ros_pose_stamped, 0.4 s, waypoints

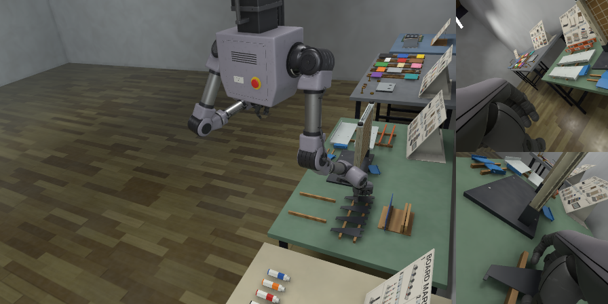R 319 -297 7, 3 0 -100, 99 14 3, 29, tips 15 16 108, 24 77 110, 5 44 75, -11 40 66, -27 37 59. L 350 306 295, 26 10 -96, -96 12 -24, 25, tips 15 -27 124, 22 -67 125, 5 -66 125, -11 -40 66, -27 -38 59. Base. Camera -1024 -890 1095, 59 65 -49, 70 -71 -10
right_pose: {position: {x: 0.3191, y: -0.2967, z: 0.0069}, orientation: {x: 0.656, y: 0.754, z: 0.009, w: 0.010}}
right_gripper: {position: 0.0293}
right_thumb: {thumb_x: 0.0153, thumb_y: 0.0160, thumb_z: 0.1083}
right_index: {index_x: 0.0237, index_y: 0.0771, index_z: 0.1098}
right_middle: {middle_x: 0.0050, middle_y: 0.0436, middle_z: 0.0745}
right_ring: {ring_x: -0.0113, ring_y: 0.0404, ring_z: 0.0656}
right_little: {little_x: -0.0270, little_y: 0.0374, little_z: 0.0592}
left_pose: {position: {x: 0.3498, y: 0.3056, z: 0.2953}, orientation: {x: -0.663, y: 0.736, z: -0.048, w: 0.131}}
left_gripper: {position: 0.0246}
left_thumb: {thumb_x: 0.0152, thumb_y: -0.0268, thumb_z: 0.1240}
left_index: {index_x: 0.0222, index_y: -0.0667, index_z: 0.1251}
left_middle: {middle_x: 0.0050, middle_y: -0.0662, middle_z: 0.1251}
left_ring: {ring_x: -0.0113, ring_y: -0.0400, ring_z: 0.0657}
left_little: {little_x: -0.0271, little_y: -0.0379, little_z: 0.0592}
base: {forward: 0.0000, left: 0.0000, turn_left: 0.000}

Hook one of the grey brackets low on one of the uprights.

right_pose: {position: {x: 0.3192, y: -0.2965, z: -0.0013}, orientation: {x: 0.657, y: 0.754, z: 0.009, w: 0.011}}
right_gripper: {position: 0.0294}
right_thumb: {thumb_x: 0.0154, thumb_y: 0.0160, thumb_z: 0.1082}
right_index: {index_x: 0.0236, index_y: 0.0774, index_z: 0.1094}
right_middle: {middle_x: 0.0050, middle_y: 0.0436, middle_z: 0.0746}
right_ring: {ring_x: -0.0116, ring_y: 0.0405, ring_z: 0.0648}
right_little: {little_x: -0.0273, little_y: 0.0375, little_z: 0.0591}
left_gripper: {position: 0.0248}
left_thumb: {thumb_x: 0.0153, thumb_y: -0.0266, thumb_z: 0.1238}
left_index: {index_x: 0.0223, index_y: -0.0674, index_z: 0.1250}
left_middle: {middle_x: 0.0050, middle_y: -0.0660, middle_z: 0.1252}
left_ring: {ring_x: -0.0114, ring_y: -0.0399, ring_z: 0.0657}
left_little: {little_x: -0.0275, little_y: -0.0382, little_z: 0.0591}
base: {forward: 0.0001, left: 0.0000, turn_left: 0.000}
